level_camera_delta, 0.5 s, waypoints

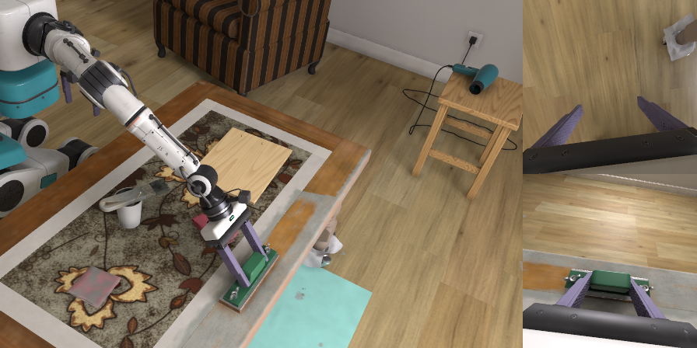R 103 979 781, 54 78 -30, -49 0 -87, 79. L -543 1155 1640, 0 100 0, 88 0 -48, 128. Base. Camera 1528, 8 65 76, 99 -12 0

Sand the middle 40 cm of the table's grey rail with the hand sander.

R511518531502500504490 L501500500500500500500 B499500498
